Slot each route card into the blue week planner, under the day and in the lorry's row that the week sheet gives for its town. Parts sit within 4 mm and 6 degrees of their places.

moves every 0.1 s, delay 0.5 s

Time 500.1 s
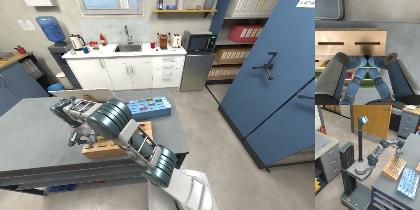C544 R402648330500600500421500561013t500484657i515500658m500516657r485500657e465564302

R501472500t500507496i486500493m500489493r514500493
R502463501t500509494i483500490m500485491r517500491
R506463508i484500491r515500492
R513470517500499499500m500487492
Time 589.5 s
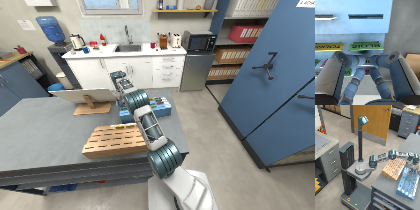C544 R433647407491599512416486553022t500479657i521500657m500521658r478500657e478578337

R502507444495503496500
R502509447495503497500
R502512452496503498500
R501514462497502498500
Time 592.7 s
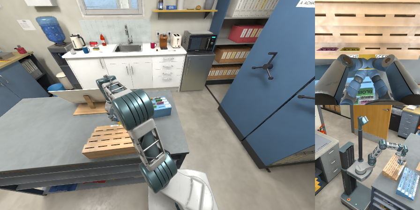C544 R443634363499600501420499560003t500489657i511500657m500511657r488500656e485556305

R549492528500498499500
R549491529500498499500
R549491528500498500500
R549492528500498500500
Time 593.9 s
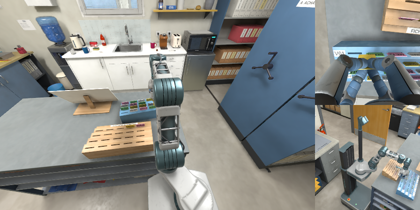C544 R503625398499600500415500553003t500489657i511500657m500511657r488500656e510557326

hold
hold
R499503499
R499507499500502500500
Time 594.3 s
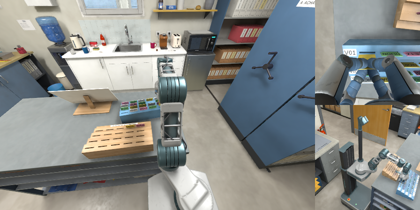C544 R509631401499600500415500553003t500489657i511500657m500511657r488500656e513558330

R499509499
R500508500
R500509500
R500511500
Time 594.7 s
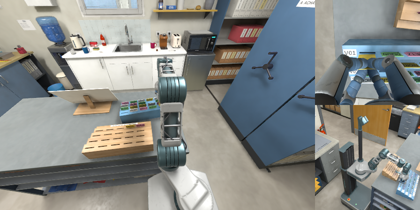C544 R508631401500600500415500553003t500489657i511500657m500511657r488500656e512558329

R500514500
R500516500
R501516500
R500514500e495503501
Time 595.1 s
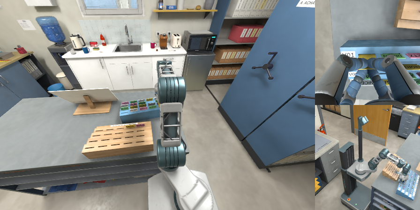C544 R508635401500600500416500555003t500489657i511500657m500511657r488500656e512558330

R500510500e495503501
R499506499e498501500
R501503500
hold
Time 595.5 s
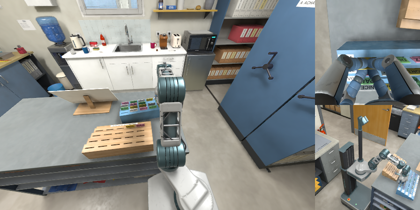C544 R508641401500600500416500555003t500489657i511500657m500511657r488500656e512559331

hold
R499500500
hold
Rt500504498i492500496m501492496r506500497
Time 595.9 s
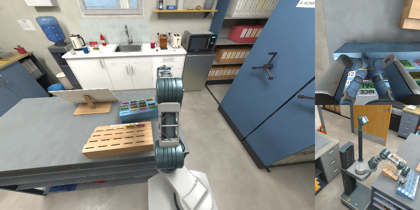C544 R508645401499600500416500555003t500489657i511500657m500511657r488500656e511560331

R500499500t500499500i499500500m500501500r501500500
Rt500498500i502500500m500502500r498500500
R500499500t500496500i504500500m500504500r496500500
R500495500t500493500i508500500m500508500r492500500
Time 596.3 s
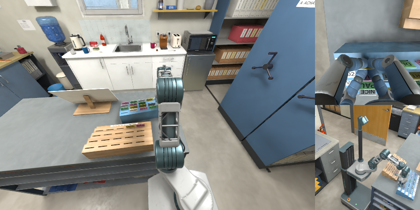C544 R508645401499600500416500555003t500489657i511500657m500511657r488500656e511560331

R500490500t500492500i508500499m500508499r491500500
R498485498t500496501m500505500r496500501
R493482494i502500500
R482484488
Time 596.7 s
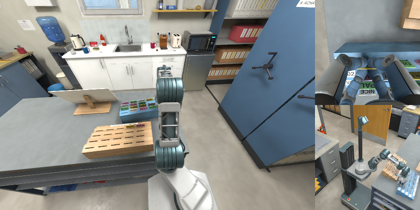C544 R508644401500600500416500555008t500486657i513500658m500513658r486500657e511560331

R470491479500501500500
R462498472500502499500
R458504469500502499500
R457507469500502500500
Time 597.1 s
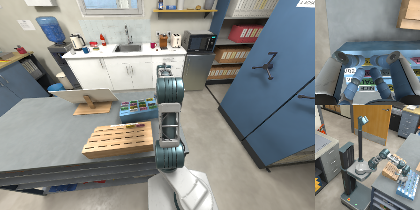C544 R507639400500600500416500555021t500480658i521500657m500520658r480500658e511559329

R457508469500502500500
R457508469500502500500
R457509469499502500500
R457509469499502501500
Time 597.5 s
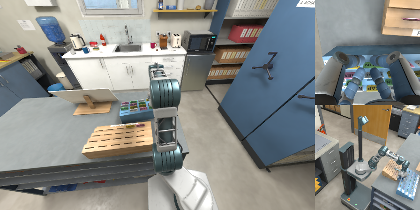C544 R492637389500600500417500556021t500480658i520500658m500520658r480500658e504556320

R457509470500502501500
R459510471
R463513473500501500500e481503487
R472513479
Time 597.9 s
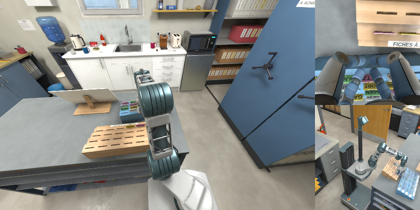C544 R474641376501600500419500559021t500480658i520500658m500520658r480500658e497554311

R482512487
R492508494
R498504498
hold
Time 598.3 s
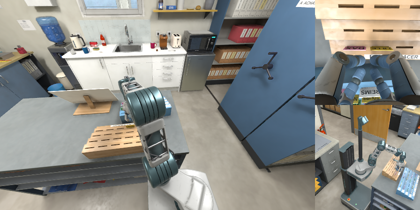C544 R457645364500600500421500561021t500480658i520500658m500520658r480500658e489555305

hold
hold
hold
hold
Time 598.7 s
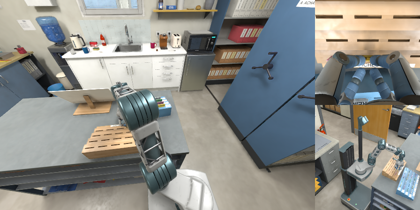C544 R452649360500600500421500561021t500480658i520500658m500520658r480500658e486555303

R500505501
R500511501
R500514500
R501514500t500506500i495500500m500494500r506500500
R501511500
R500508500t500506500i495500500m500494500r506500500
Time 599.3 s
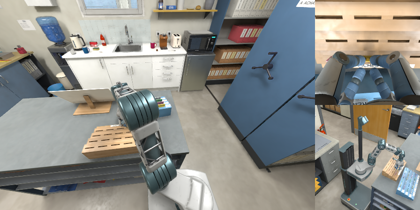C544 R452649361500600500421500561021t500480658i520500658m500520658r480500658e486555304

R500504500t500506500i495500500m500494500r506500500
R500502500t500506500i495500500m500494500r506500500
R500501500t500501500i495500500m500494500r501500500
R500500500t500500499i494500500m500499499r500500499
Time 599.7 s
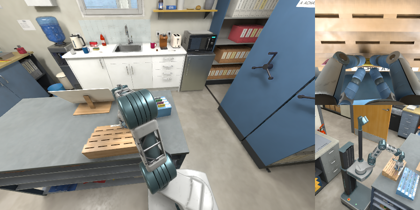C544 R452655361500600500421500561016t500483658i518500658m500518658r482500658e485557306

R500494500t500506497i495500497m500494496r507500496
R500486500t500511495i490500494m500488493r514500493
R500472500t500514493i485500490m500483490r519500490
R499462501m500483491
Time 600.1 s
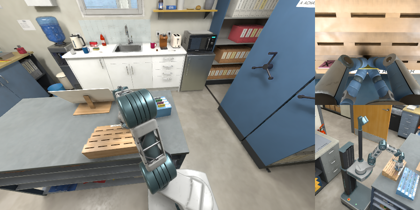C544 R452656361500600500421500561005t500488659i513500658m500513659r487500659e485557306

R495460509500499500500t500512494r517500491
R490464519500498500500
R483471532500496500500
R477476539500495500500
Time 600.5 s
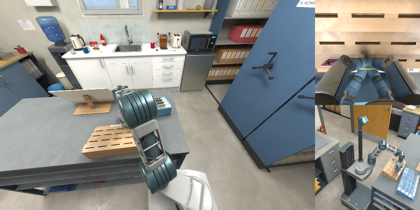C544 R452652361500600500421500561003t500489658i512500658m500512658r488500658e487555304

R476482541500494500500
R478488538500495501500
R485497527500497501500
R491505516
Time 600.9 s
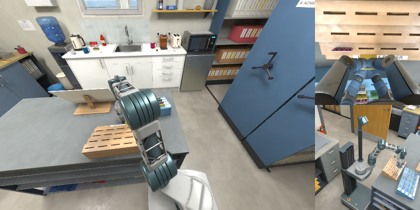C544 R449636366500600501419499559002t500490658i511500657m500511658r489500658e486556308

R496505507
hold
hold
hold
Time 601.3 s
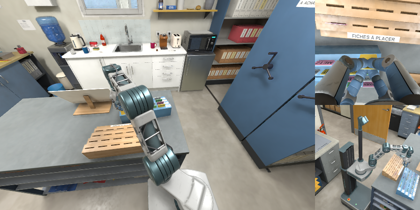C544 R440629381500600501415499553002t500490658i511500657m500511658r489500658e481565322

hold
R501502501
R503504502500501500500
R503505502
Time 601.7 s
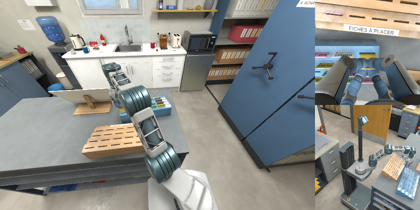C544 R439631384499600501415499553002t500490658i511500657m500511658r489500658e480566324

R501505501
R500505500
R500507500
R500509500
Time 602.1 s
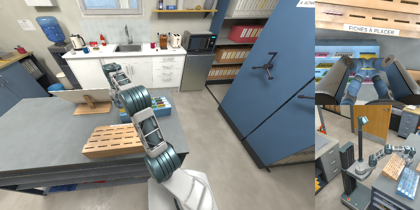C544 R439632385499600501415499553002t500490658i511500657m500511658r489500658e480566325

R500511500
R500514500
R500516499
R500515500
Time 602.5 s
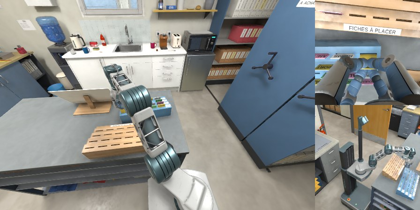C544 R439634385499600501416499554002t500490658i511500657m500511658r489500658e480566325

R500514500
R500510500
R500507500
Ri485499491m499484491r517499491
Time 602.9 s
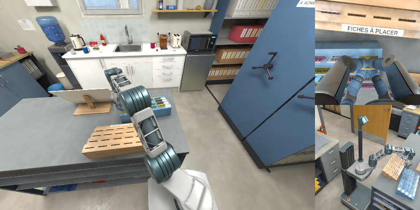C544 R439640385499600501416499554002t500490658i511500657m500511658r489500658e480567325

R500501500i485499491m499484491r517499491
Ri485499491m499484491r516499491
Ri485499491m499484491
Ri485499491m499484491
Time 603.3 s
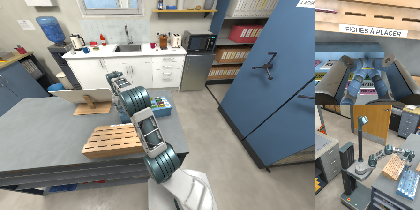C544 R439644385499600501416499554002t500490658i511500657m500511658r489500658e479567325

Rt500506497i492500496m499492496r509500496
R500500500t500499500i501500500m500501500r500500501
R500499500t500498500i502500500m500502500r498500500
R500499500t500496500i504500500m500504500r496500500
R500495500t500490499i509500499m500509499r491500498e498501497
R501489500t500490499i510500499m500509499r491500498
R504484497t500494499i505500500m500505499r494500499
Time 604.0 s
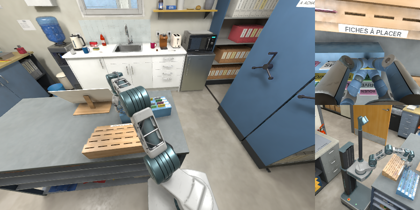C544 R439644385499600501416499554004t500489658i512500658m500512658r488500658e479567325

R509482494500501500500t500499500i501500500m500501500r499500500
R520487487500502500500t500502500
R532497477500503500500
R541507471499504499500i499500500
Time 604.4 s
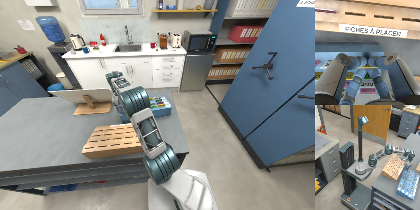C544 R439642385499600501416499554020t500480658i519500657m500519657r481500657e479567325

R545513469499504499500
R543517470499504499500
R540518471499503499500
R531518477500502499500
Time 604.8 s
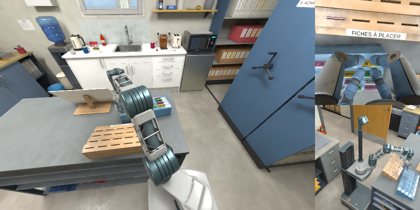C544 R447638379499600501417499556022t500480657i521500657m500520657r480500657e484561317

R520516486
R510511494
hold
R501501500
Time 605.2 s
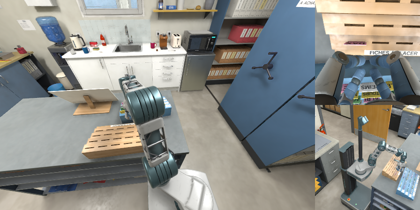C544 R465644367499600500420499560021t500480657i520500657m500520657r480500657e493554305

hold
hold
R500505500
R500511499
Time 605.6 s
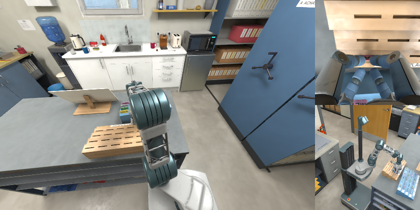C544 R470649363500600501421500561021t500480657i520500657m500520657r480500657e495553302

R500514499
R500514500t500505500i496500500m500495500r505500500
R500511500
R500508500t500505500i496500500m500495500r505500500
R500504500t500505500i496500500m500495500r505500500
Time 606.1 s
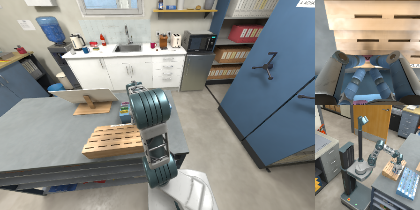C544 R470650363500600501421500561021t500480657i520500657m500520657r480500657e494553303

R500502500t500505500i496500500m500495500r505500500
Rt500505500i496500500m500495500r505500500
R500499500t500499500i496500501m500499500r500500499
R500494500i495500500r499500499
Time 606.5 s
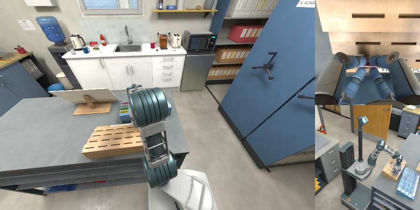C544 R470656363500600500421500561013t500484657i517500657m500516658r484500657e493554305

R500486500t500504498i497500498m500495497r505500497
R500472500t500509496i493500495m500489495r512500495
R500460501t500512494i487500491m500484491r517500492
R502452506t500511494i485500491m500483491r517500492e505497489
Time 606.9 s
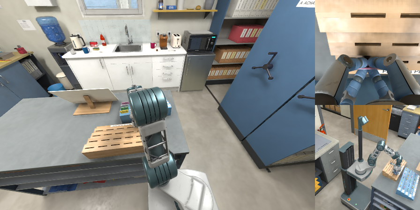C544 R470656363500600501421500561006t500488658i514500658m500513658r487500658e493554305

R504450512e504499497
R506455523499499500500m500485492e504502511
R509463535499498500500e504504526
R513476546500497500500e503508537
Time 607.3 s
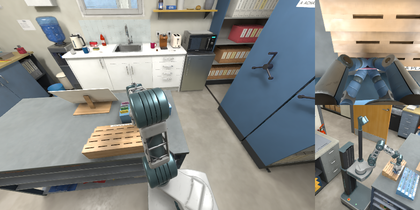C544 R470648363500600501421500561004t500489657i512500657m500512657r488500657e495552301

R514486551500497500500
R515493552500497500500
R515497554501497501500
R515500554501497501500
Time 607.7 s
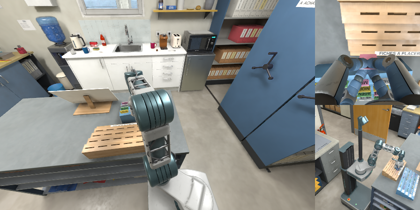C544 R472628370500600501420500560003t500489657i511500657m500511657r489500657e497552305

R515502553501497500500i487500493m501485492r516500491
R514510551501498500500
R512519546501498500500m501485492
R510530535m501485492
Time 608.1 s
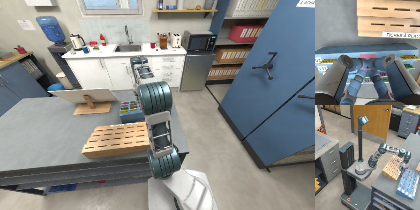C544 R478622390500600500418500557003t500489657i511500657m500511657r489500657e499558323

R507535523m501485492
R502530511m502485491r516500490
R500521504m502485491
R500510501m502485491
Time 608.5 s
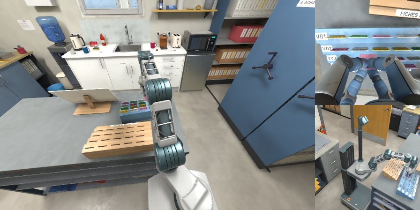C544 R484625411500600501416500554003t500489657i511500657m500511657r489500657e502570344

Rm502485492
R500500500m502485492
Rm502485492
Rt501511495i488500494m502485492
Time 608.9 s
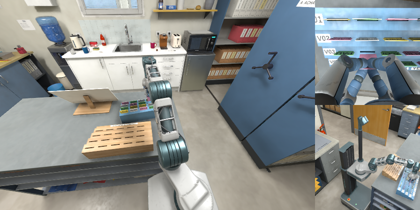C544 R486637420500600501415500553002t500489657i512500657m500511657r489500657e503575349

R501502500t501511495m502485492
R501506500500501500500m502485491r517500490
R501508500500502500500t501511494i488500493m503485491
R501508500t501511494m503485491
R500508500t501511494m503485491
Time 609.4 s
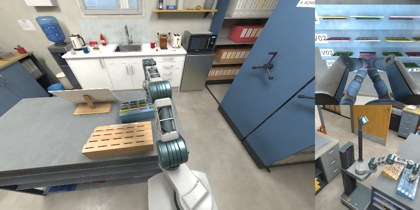C544 R486639420500600501415499553002t500489657i512500657m500511657r489500657e503575349

R500510499t501511494m503485491
R500513500t501511494m503485491
R500515500t501511494m503485491
R500516500t501511494m503485491
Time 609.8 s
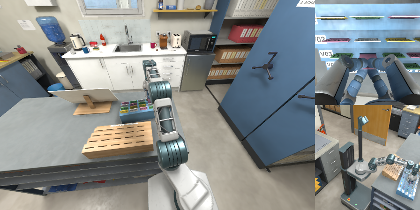C544 R486641420500600501416499554002t500490657i512500657m500511657r489500657e503575349

R500515500t501511494m503485491
R500512500t501511494m503485491
R501508500t501511494m503485491
R500504500t501511494m503485491
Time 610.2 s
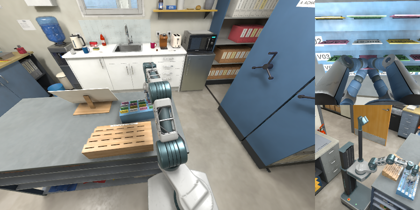C544 R486646420500600501416499554002t500490657i512500657m500511657r489500657e502576349

R500502500t501511494m503485491
Rt501511494m503485491
Rt501511494i488500494m503485492
Rt501511494m503485492
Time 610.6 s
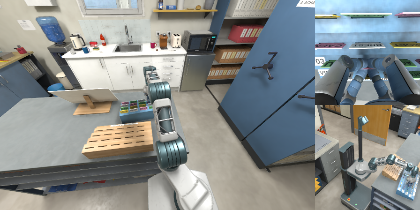C544 R486652420500600501416499554002t500490657i512500657m500511657r489500657e502576349

R500500500t501508496i491500496m503489494r513500493
Rt500503499i497500499m501496498r504500498
R500499500t500499500i501500500m500501500r499500500
Rt500497500i503500500m500503500r497500500
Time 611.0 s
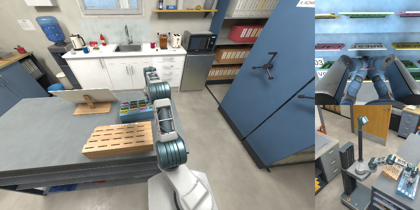C544 R486652420500600501416499554004t500489658i512500657m500511658r488500657e502576350

R500497500t500495499i505500499m500505499r495500499
R501492500t500491499i509500499m500508499r492500499
R501484500t500493500i507500500m500506500r494500500
R503472498t500485500i516500500m500515500r485500500
R507461494t500481500i519500500m500520500r480500500
R517458486i516500500m500518500r483500500
R527460479
R533462475499499500500
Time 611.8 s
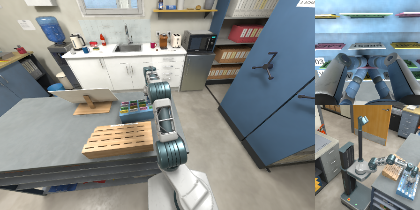C544 R486650420500600501416499554017t500482657i519500657m500518657r482500657e503576349

R534463474
R533466475498499500500r499500500
R530470477
R523478483
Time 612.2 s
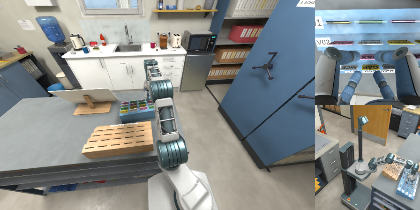C544 R491635416500600502416499554054t500463657i536500657m500536657r464500657e506567343

R515485490
R506493496
R501498499
hold
